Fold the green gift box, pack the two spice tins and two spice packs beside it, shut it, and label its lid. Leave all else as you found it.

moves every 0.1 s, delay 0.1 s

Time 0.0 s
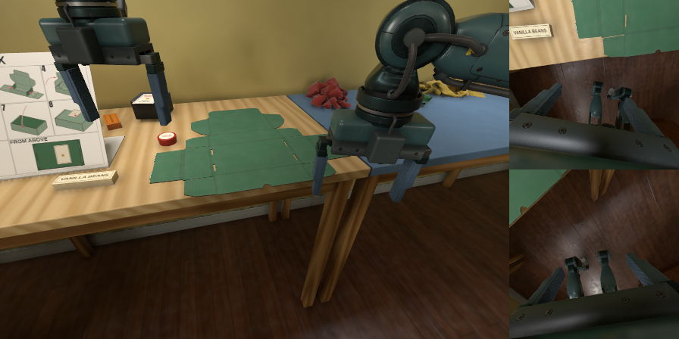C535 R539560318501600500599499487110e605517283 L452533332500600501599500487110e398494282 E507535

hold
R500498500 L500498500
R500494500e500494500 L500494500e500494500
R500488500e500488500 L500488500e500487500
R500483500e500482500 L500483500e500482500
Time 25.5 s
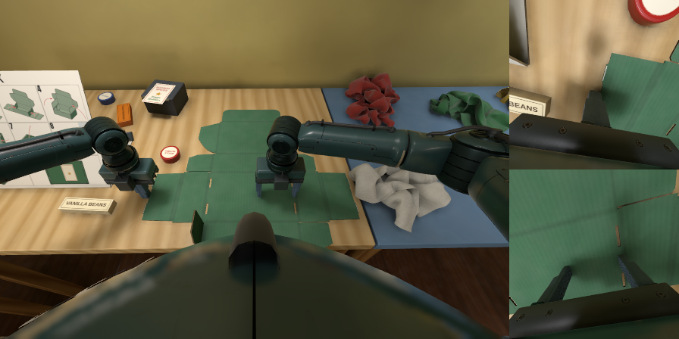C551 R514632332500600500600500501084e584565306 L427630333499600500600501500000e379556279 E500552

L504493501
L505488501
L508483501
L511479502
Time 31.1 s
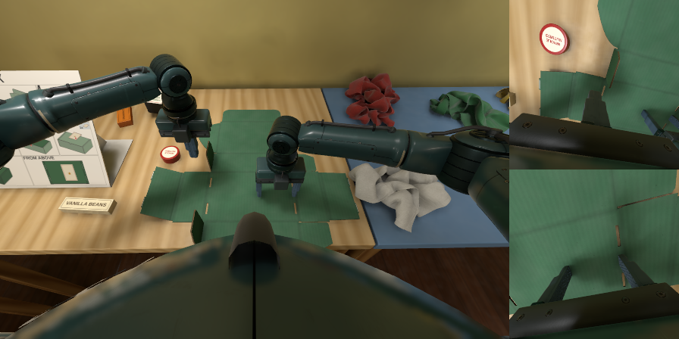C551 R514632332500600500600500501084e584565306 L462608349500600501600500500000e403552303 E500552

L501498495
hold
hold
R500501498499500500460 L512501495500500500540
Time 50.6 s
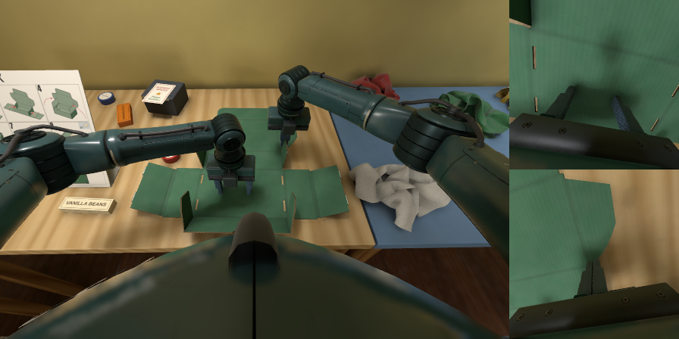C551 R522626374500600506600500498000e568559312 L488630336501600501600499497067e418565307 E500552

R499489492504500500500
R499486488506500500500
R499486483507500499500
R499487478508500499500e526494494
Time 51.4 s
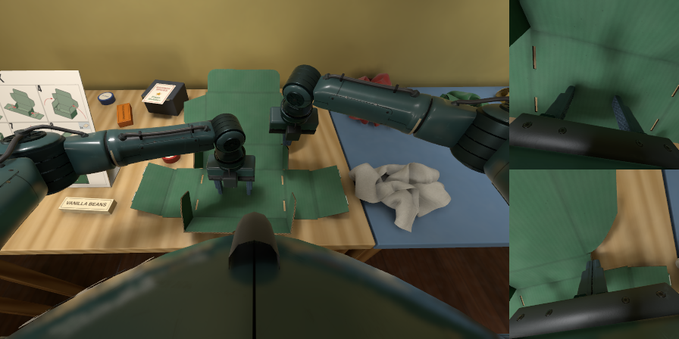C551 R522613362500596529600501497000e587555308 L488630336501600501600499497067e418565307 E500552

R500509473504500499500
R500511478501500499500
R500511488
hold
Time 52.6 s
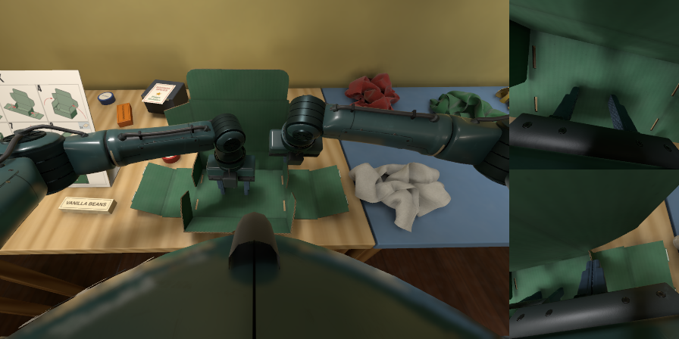C551 R521613348500593538600501498000e593557304 L488630335501600501600499497048e418565306 E500552

L468489495505499500500
L459494494505500500500e459489483
L456499496505500500500
L459502503
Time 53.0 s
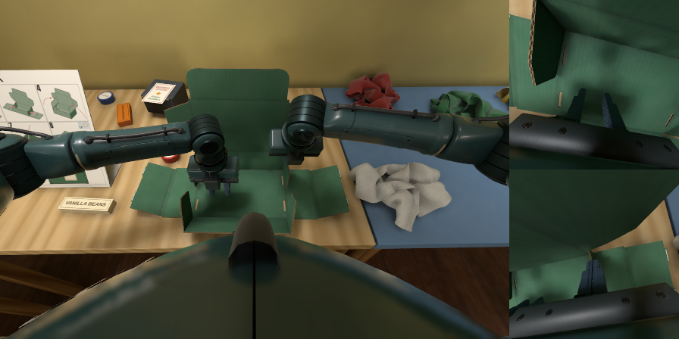C551 R521613348500593538600501498000e593557304 L476626332501600507600499497030e405562302 E500552

L466504509
L481505518
L494505522
L501503515
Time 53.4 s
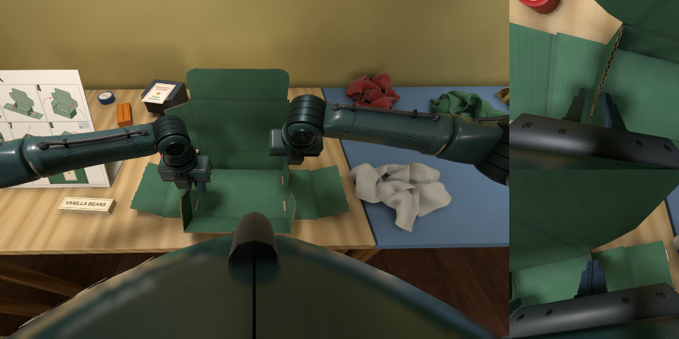C551 R521613348500593538600501498000e593557304 L461627336501600510600499497030e395560295 E500552

L501501506500500500500
hold
hold
L501503500500500500470
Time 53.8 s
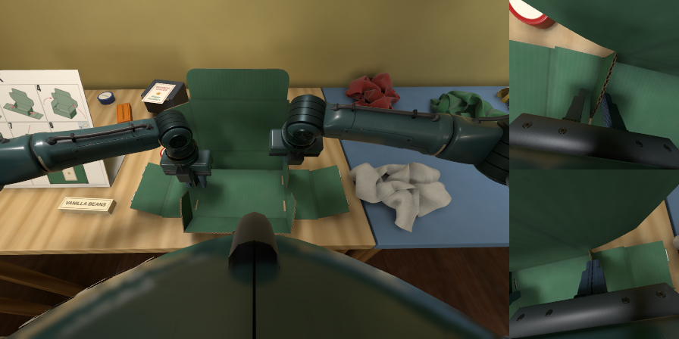C551 R521613348500593538600501498000e593557304 L461628340501600509600499497030e397560297 E500552

L502504500
L501504500
hold
L500502501
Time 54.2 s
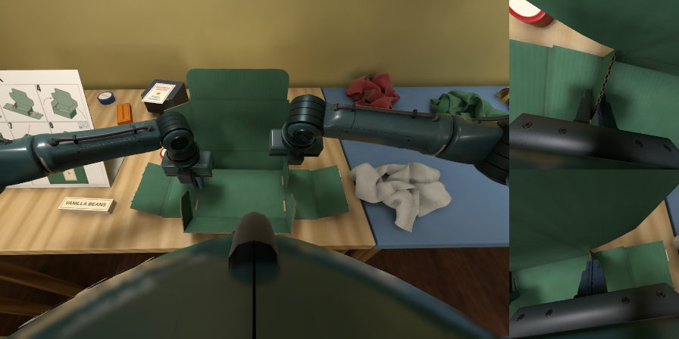C551 R521613348500593538600501498000e593557304 L462629340501600510600499497007e397561297 E500552

L500503501
L500509500
R501506501 L500514498
R501496502 L499514498
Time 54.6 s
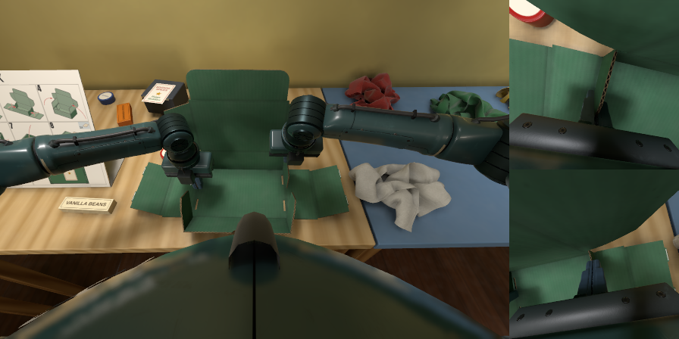C551 R521613348500593538600501498000e593557304 L462629340501599511600499497003e397561297 E500552

R501486504
R500487503
L499512499
hold
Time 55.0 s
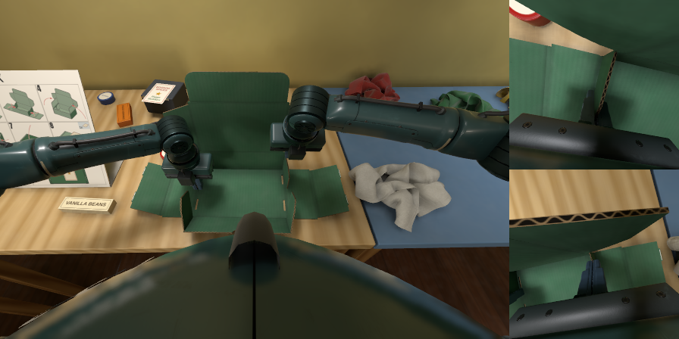C551 R522609348500593537600501498000e593555305 L462629340501599512600499497002e397562296 E500552

hold
R500498495499492498540
R501495486497484496540
R502493479496476494540
R503492475495470493540e512484496
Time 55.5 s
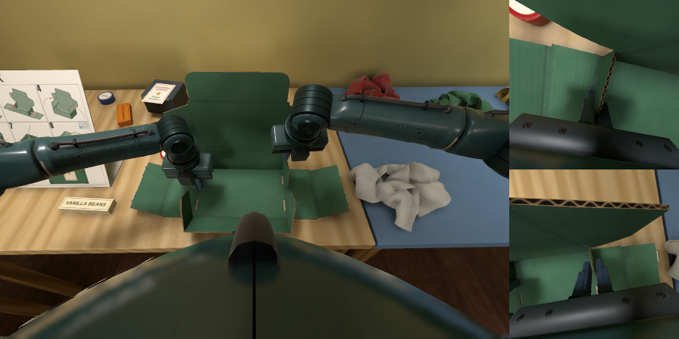C551 R522607345499593536600498510015e595554304 L462629340501599512600499497002e397562296 E500552

R503491473494468493540e511484496
R502492472494468492540e508488497
R500496473494468492540e506492498
R499499475494468492540e502493500
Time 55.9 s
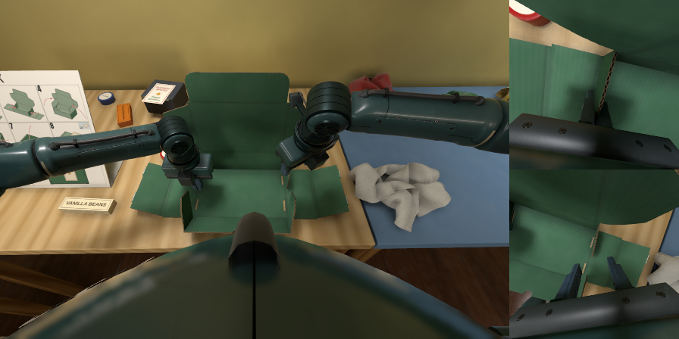C551 R523603333495596527583490554051e600548302 L462630340501599512600499497002e397562296 E500552

R497502476494468493538e498493502
R495504477494468493500e495495504
R495505477494468492500
R496507478495468492500
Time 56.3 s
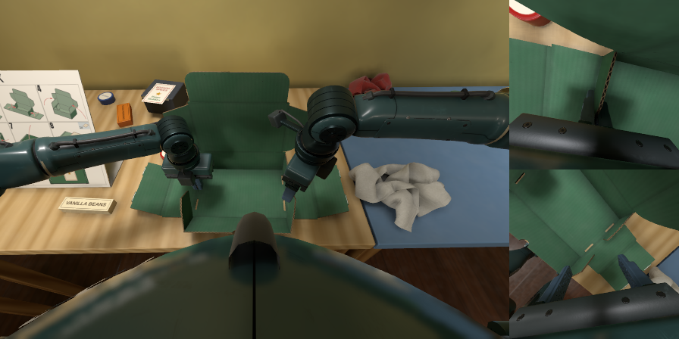C551 R522603321495599516546488588087e600545303 L462630340501599512600499497002e397562296 E500552

R497514483495473494500
R497522489496479495500
R498527498498488497500
R499526504
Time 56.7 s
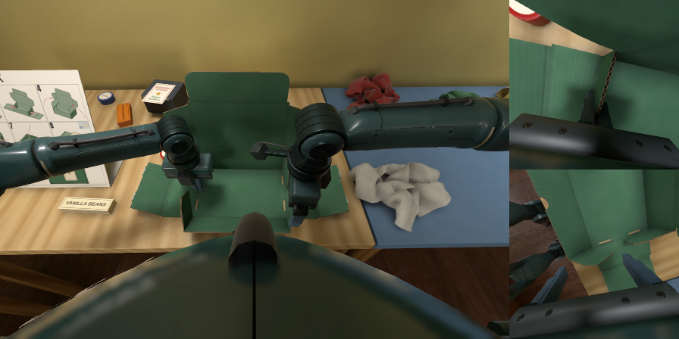C551 R521609313500600508506492599098e596547305 L462629340501599512600499497002e397562296 E500552

R500517505
hold
hold
hold
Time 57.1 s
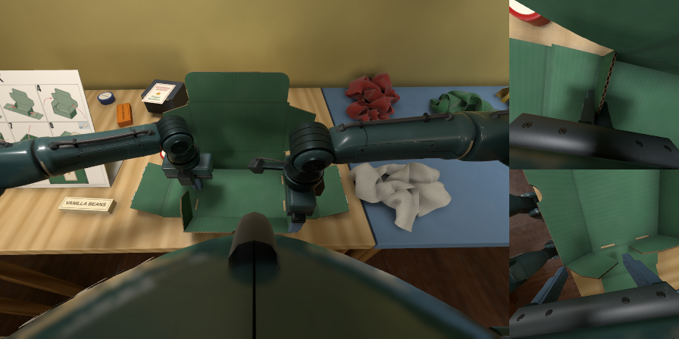C551 R521616314501600508502492600098e595550305 L462629340501599512600499497002e397562296 E500552

hold
hold
R500499502
hold
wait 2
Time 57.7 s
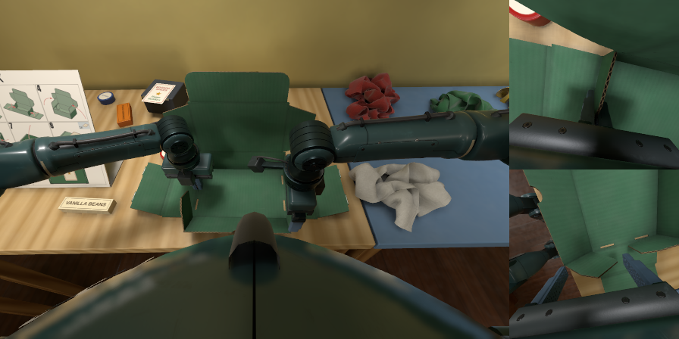C551 R521616314500600508503492600098e595550305 L462629340501599512600499497002e397562296 E500552

R499499505
R499497510
R500497512
R500497513
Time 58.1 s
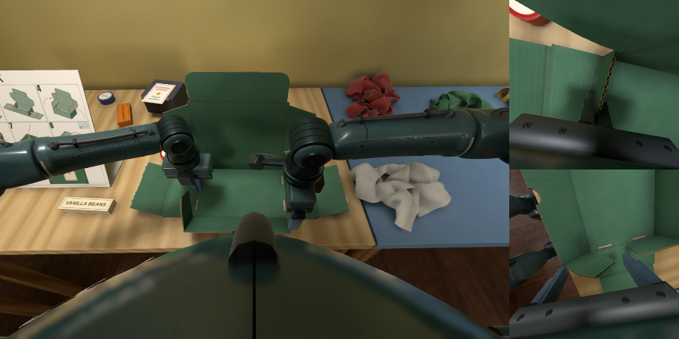C551 R521615316500600508503492600098e595550305 L462629340501599512600499497002e397562296 E500552

R500496516
R499495521
R499497525
R499500528
